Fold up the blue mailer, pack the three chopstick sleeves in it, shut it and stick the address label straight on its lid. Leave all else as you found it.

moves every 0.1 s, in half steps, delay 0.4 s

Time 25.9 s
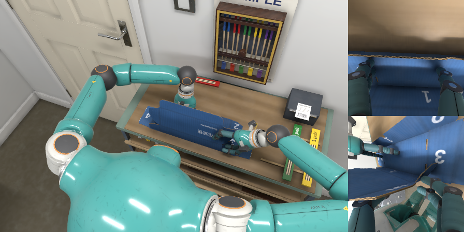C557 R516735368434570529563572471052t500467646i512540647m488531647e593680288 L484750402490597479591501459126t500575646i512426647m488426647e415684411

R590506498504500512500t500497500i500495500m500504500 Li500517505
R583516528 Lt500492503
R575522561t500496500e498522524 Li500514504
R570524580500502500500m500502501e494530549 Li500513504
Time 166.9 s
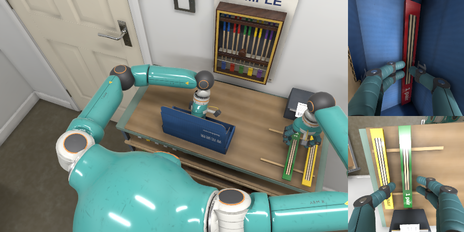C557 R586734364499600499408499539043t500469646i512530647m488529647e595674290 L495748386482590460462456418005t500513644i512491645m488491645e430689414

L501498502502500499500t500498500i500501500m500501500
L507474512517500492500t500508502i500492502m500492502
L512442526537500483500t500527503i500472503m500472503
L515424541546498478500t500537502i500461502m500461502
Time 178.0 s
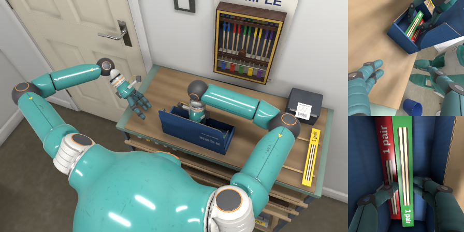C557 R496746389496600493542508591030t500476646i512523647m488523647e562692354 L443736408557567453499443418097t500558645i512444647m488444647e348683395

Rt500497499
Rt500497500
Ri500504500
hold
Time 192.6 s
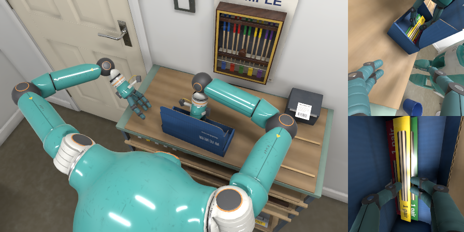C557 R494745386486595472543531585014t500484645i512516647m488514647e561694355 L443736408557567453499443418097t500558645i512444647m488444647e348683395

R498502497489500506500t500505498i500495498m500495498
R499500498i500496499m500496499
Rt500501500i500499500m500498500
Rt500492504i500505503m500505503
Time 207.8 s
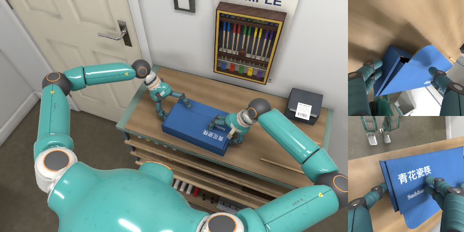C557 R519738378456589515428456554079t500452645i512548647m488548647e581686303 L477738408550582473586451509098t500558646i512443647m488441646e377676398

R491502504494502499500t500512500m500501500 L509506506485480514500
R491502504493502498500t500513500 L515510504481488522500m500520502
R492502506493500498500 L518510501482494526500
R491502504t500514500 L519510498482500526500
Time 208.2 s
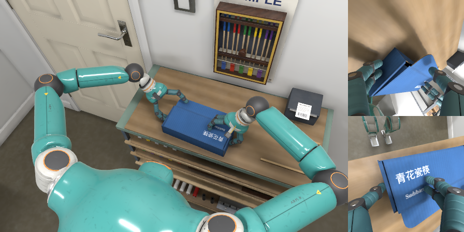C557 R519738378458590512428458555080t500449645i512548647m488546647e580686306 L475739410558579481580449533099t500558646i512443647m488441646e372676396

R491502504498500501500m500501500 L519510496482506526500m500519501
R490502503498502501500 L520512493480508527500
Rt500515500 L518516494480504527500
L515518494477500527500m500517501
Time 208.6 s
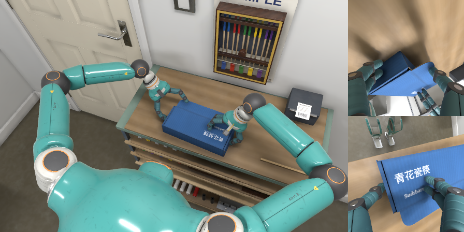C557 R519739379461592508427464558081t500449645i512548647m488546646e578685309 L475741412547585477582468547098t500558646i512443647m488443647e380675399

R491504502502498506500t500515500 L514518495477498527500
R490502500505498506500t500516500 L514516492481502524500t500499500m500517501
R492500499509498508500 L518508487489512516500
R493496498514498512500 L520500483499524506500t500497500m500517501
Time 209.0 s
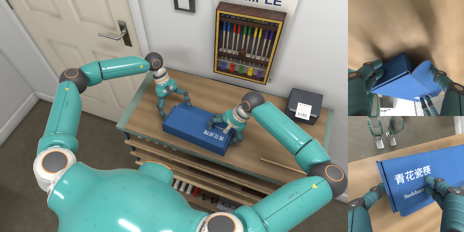C557 R519738379463593507427466559081t500449645i512548647m488547646e578685310 L476744413527589464589490544098t500558645i512443647m488444647e395675401

R495492496522496516500t500517500 L520490483508524494500
R494492495527492520500 L515488484511520484500t500495501
R495492494528490521500 L511484484512516476500
R496492495528490521500t500518500 L509484486514510472500t500496501
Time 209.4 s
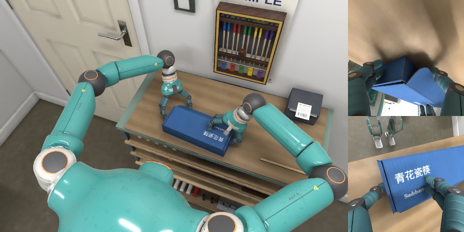C557 R519739378460591509427463557081t500449645i512548647m488548646e579686308 L477747412510587453592510539101t500561645i512443647m488443647e409679400

R495494494528488521500 L506484488513506468500t500497501m500519501
R495494494530486520500 L505482486512504466500
R495496494527486520500 L505482486512508466500m500520501e439492498
R496496495525486517500 L506484485512512469500m500521501
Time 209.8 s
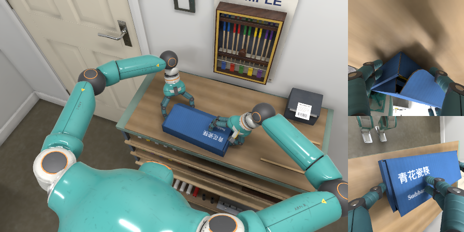C557 R520737377450584521430446547081t500450645i512548647m488548646e583688297 L478745410511590459597499524099t500558645i512443647m488442647e407677400

R494498499517490512500 L508490487507508480500m500522501
Lt500499500m500523501
Rt500513500m500496501 L510498493499502496500m500524501
hold
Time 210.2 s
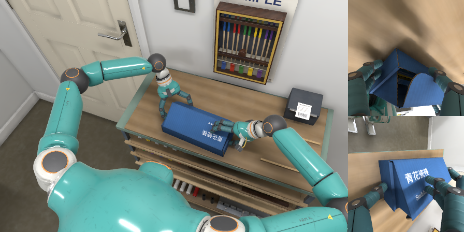C557 R520736375438572531434431529079t500453646i512548647m488548646e585692287 L478742409530590467595475518098t500557646i512443647m488440646e393675400

Lm500524501
Rt500512500m500495500 Lt500500501m500525501
Rm500494500 Lt500501500
R488502504506496501500t500511500 L513498488502512496500m500526501
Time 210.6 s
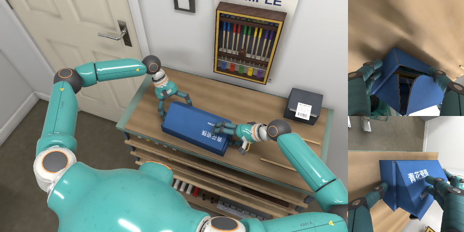C557 R521735374434568532435427522079t500454646i512548647m488550646e585693284 L478741409535588469594467513098t500557646i512443647m488440646e389675400

R487502502507492500500m500494500 L516496481506524495500
R490504503504494499500 L517498480509528498500m500526501
R489504506t500511499m500493500 L518500481508526504500t500499500m500527501
R487506510492504496500m500492500 L516500485505518504500
R485506514482510489500t500511500m500491501 Lm500527501
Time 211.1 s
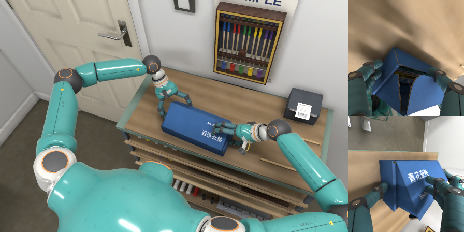C557 R521735374435568533435427521079t500453646i512548647m488550647e585693284 L478741408534588468594467510099t500558646i512443647m488441646e389675400

R485506516476512485500t500511500m500491501 L510496493499500496500m500528501
R485506516475512483500 L508494497496492495500
R486506515475512483500m500496500e487480557 L506494501493484490500
R486506515478510484500m500498500e485480556 L504494502492476486500m500529501
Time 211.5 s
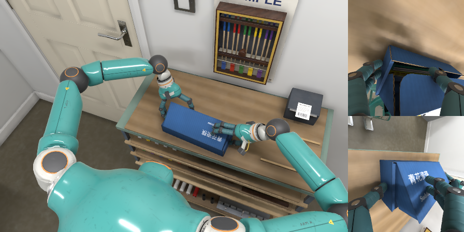C557 R520735374437571531432430522080t500452645i512548647m488550646e585692286 L479741406525591468595471492099t500558646i512443647m488441646e394674401

R487506512480508487500m500499501 L500492503493474480500
R487504510483506490500m500501501 L498490504495474476500
R487506510483506490500t500514500m500502500 L500492503495474476500
R488506511479508488500m500502500 L501492502495476479500
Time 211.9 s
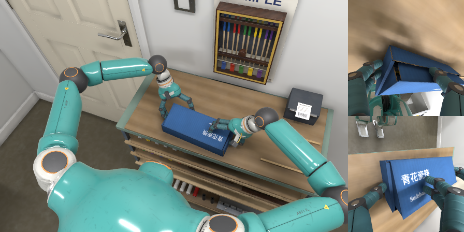C557 R519737376450583522427445540078t500451645i512548647m488543647e583688296 L479741407529590468595469498099t500559645i512443647m488441646e393674400

R488508514476508488500m500503500 L500494500496480481500
R488508514474510489500t500515500m500503500 L502494499497482482500m500525500
R490506510484508495500t500516500
Rm500501501 L509496496498492494500m500524500
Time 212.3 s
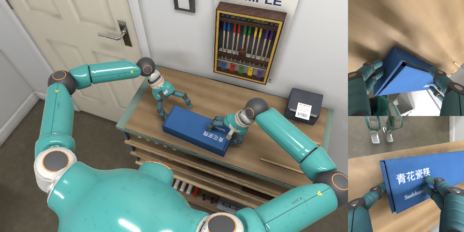C557 R519738378460591512424460551079t500449645i512548647m488544647e580685305 L477740409545584472589457515097t500558646i512443647m488444647e382676399

Rt500518499m500501501 L512498493m500523500
Rt500519499
Rt500519499 Lm500522500
Rt500520499
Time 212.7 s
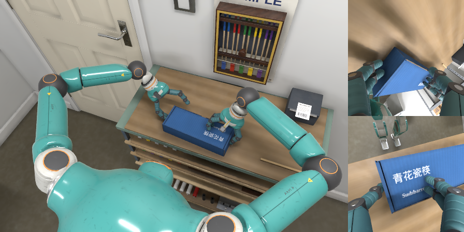C557 R518739379468595501425474561083t500448646i512548647m488547646e576684314 L475739410555580476583450524096t500558646i512443647m488446647e375677397

R489508506m500500502 L512498496
R492508523494498499500t500521498 L512498509496494495500m500521500
R495508544494496499500 L511498524496492495500
R495508554494494499500t500521498 L511498534498490494500m500521501
R495508556496494498500m500497502 L510498537498488494500
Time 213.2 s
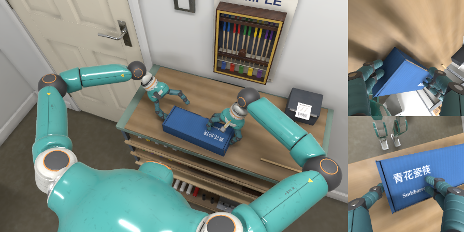C557 R519739379467594501425473561083t500449646i512548647m488548646e576684314 L475739410555580477583450525096t500557646i512443647m488445647e375677397

R495508556496494498500 L511498539498488494500
R495508551496494498500t500521498m500496502 L513500535498490494500m500521501
R492508533m500495502 L513500520499492496500
hold
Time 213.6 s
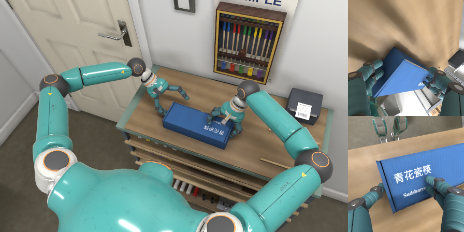C557 R520739388467594499423473558082t500450645i512548647m488550646e572685319 L475739416556580479582450528097t500557646i512443647m488444647e376678397

R488508504m500494501 L513498498t500501500
R488508504m500493501
hold
R490506503t500514500i500497500m500494501 L510498497t500496500i500503500m500513501
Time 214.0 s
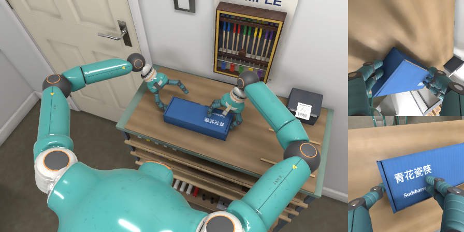C557 R521739396467594499421473555082t500451645i512548647m488551647e566685326 L475739423557580481581450531097t500557646i512443647m488444647e377679398

R505492496t500505500i500489500m500488500 L497486502t500495500i500505500m500504501
R522474489t500502500i500488500 L480468510i500505500m500501500
R535440484499506498500i500488500e523462481 L472440513499500496500t500497500i500505500
R540418480504514499500t500498500i500488500m500488500e532452466 L474422512502508499500i500505500m500498500
R546438478514532499500t500498500i500488500m500488500e548466437 L486440505504518499500t500498500i500505500
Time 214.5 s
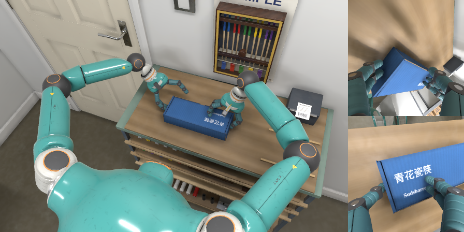C557 R521739396467594499421473555081t500451645i512547647m488551647e566685327 L475738423557580481580450531095t500556646i512444647m488444647e377678398

R555474477524550499500t500498500i500488500m500488500 L497472502509528498500t500498500i500505500m500499500
R561496475530560500500i500494500m500488500 L503496500510534500500t500497500i500505500
R559494476533562501500i500495500m500494500 L504496502513536500500t500497500i500505500m500499500
R557494475531560502500m500495500 L504498499513536500500t500497500i500505500
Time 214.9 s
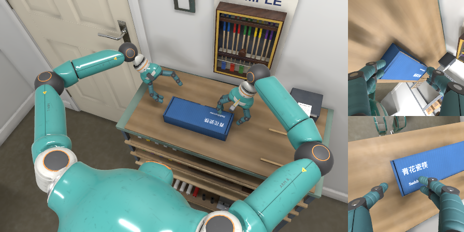C557 R528725393468595504425472560064t500452645i512532647m488535647e571678322 L470725426558579480581448528088t500553646i512450646m488444647e373674397

R557496475530560500500t500512500i500492498m500494498 L503500500510534500500i500505500
R558496477530560500500t500504500i500499500m500498500 L504500502510534500500t500498500i500505500
R556496478531560502500t500510500 L504500499510534500500t500498500i500505500
R556496478533562501500t500512500 L504500499511534502500t500503500i500505500
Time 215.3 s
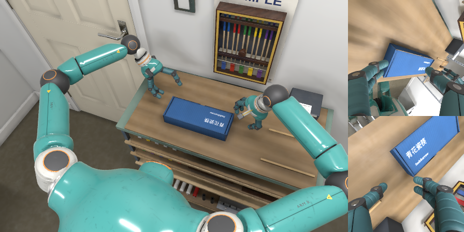C557 R540724389475591534452458577056t500451645i512524647m488524647e583676300 L470723426553580473584446506083t500550645i512455646m488444647e378673398

R556496478533562501500t500512500 L504500499513534500500t500503500i500505500
R566498481534556499500t500512500 L503500500512534499500i500505500e531490505
R579502486536550498500t500505499i500498499m500497499 L503498500510534500500i500505500
R594512492534536495500t500513496i500489496m500489496 L506498501511534502500i500505500
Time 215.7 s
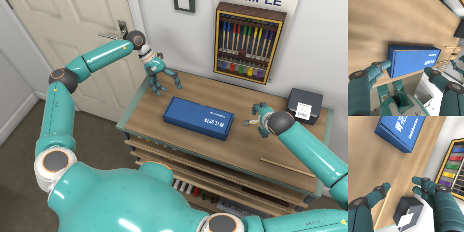C557 R554722384500578563493437578044t500460646i512520647m488521647e587673281 L471723425544583466582447476078t500547645i512462646m488443647e385674400

R603520501533518491500t500505500i500501500m500501500e499512458 L506500501513534500500i500505500
R608524505532506489500i500503501m500503501 L504500499512536499500i500505500
R601524505527502490500t500503500i500500501m500500501 L504498499510536500500i500505500
R566516501516500491500t500500501i500503501m500502501 L504498499510534500500i500505500
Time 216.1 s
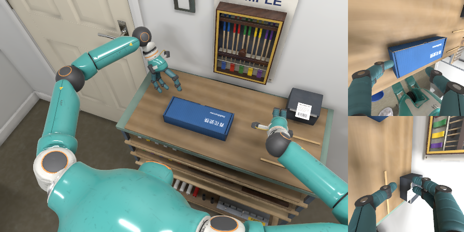C557 R570722380528560575520420556030t500473645i512520646m488520646e588675271 L472722425535586463572450451078t500550646i512467647m488443647e391672400

R523506501506500495500 L504500499513534500500i500505500
L502498499513534500500i500505500
Ri500501500 L503498498510534500500i500505500
L504500499510534500500i500505500
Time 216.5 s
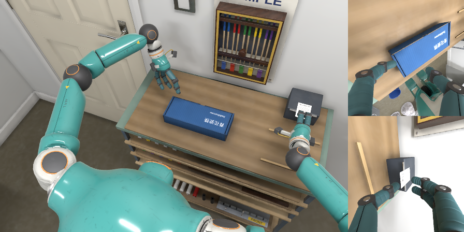C557 R593726381536541584517409537023t500479645i512518646m488519646e587679263 L472722425525589462556455430075t500551646i512473647m488443647e398671401

L504500499513534500500i500505500
L505498496512534499500i500505500
L503498498510534500500i500505500
L504498499511534502500i500505500
